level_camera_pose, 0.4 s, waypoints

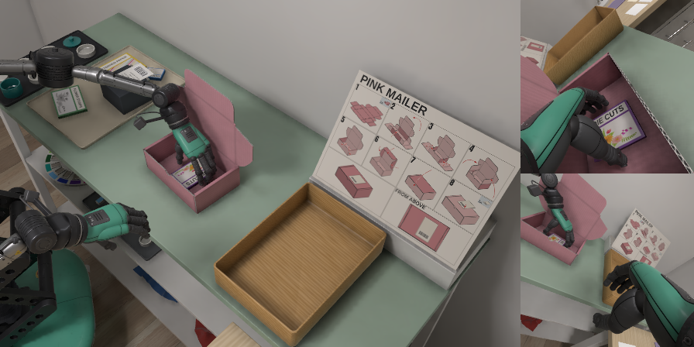R -285 945 660, 20 97 16, 77 -25 59, 50, tips 15 14 125, 21 79 125, 4 79 125, -12 80 121, -28 82 109. L -189 1123 1001, -2 100 -4, -69 1 73, 90, tips 15 7 124, 21 -96 125, 4 -99 125, -12 -97 122, -28 -96 107. Base. Camera 1947, 0 75 66, 100 0 0
R429736415520597516577475559050t500500500i500500500m500500500r500500500l500500500 L453781500498600496431501573090t500500500i500500500m500500500r500500500l500500500 B500500500

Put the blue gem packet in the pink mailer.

Ri500499500 L447760502498600496427501568077t500492500i500505500m500508500r500504500l500505502
